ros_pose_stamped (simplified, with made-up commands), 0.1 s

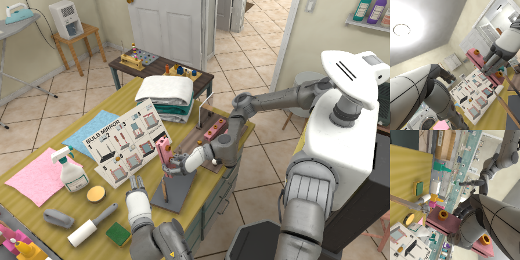R 545 205 311, 94 11 -31, -9 99 6, 35, tips 14 25 134, 25 76 136, 6 76 135, -12 46 60. L 541 384 332, 50 -41 -77, -60 48 -64, 104, tips 9 10 133, 26 -112 135, 6 -113 135, -11 -43 71. Base. Camera 157 669 1120, 35 -60 -72, -87 -50 -1
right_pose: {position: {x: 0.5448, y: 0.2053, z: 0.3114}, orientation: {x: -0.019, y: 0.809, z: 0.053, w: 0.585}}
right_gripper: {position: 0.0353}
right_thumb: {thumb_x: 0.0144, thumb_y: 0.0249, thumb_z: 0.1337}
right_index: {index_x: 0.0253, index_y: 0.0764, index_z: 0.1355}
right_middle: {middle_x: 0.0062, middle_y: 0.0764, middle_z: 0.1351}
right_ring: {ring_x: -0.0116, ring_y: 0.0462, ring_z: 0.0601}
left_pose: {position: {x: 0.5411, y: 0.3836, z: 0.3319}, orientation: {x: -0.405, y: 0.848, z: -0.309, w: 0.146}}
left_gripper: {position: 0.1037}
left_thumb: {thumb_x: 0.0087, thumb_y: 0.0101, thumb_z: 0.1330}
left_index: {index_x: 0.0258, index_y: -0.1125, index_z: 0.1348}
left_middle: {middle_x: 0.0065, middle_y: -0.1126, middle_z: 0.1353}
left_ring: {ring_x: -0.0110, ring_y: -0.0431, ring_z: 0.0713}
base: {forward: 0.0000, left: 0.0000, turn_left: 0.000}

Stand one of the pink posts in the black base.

right_pose: {position: {x: 0.5569, y: 0.2283, z: 0.3169}, orientation: {x: -0.059, y: 0.781, z: 0.054, w: 0.619}}
right_gripper: {position: 0.0205}
right_thumb: {thumb_x: 0.0184, thumb_y: 0.0669, thumb_z: 0.1167}
right_index: {index_x: 0.0225, index_y: 0.0528, index_z: 0.1284}
right_middle: {middle_x: 0.0061, middle_y: 0.0547, middle_z: 0.1267}
right_ring: {ring_x: -0.0111, ring_y: 0.0460, ring_z: 0.0603}
left_pose: {position: {x: 0.5408, y: 0.3835, z: 0.3320}, orientation: {x: -0.405, y: 0.848, z: -0.308, w: 0.146}}
left_thumb: {thumb_x: 0.0088, thumb_y: 0.0099, thumb_z: 0.1331}
left_ring: {ring_x: -0.0110, ring_y: -0.0431, ring_z: 0.0712}
base: {forward: 0.0000, left: 0.0001, turn_left: 0.000}
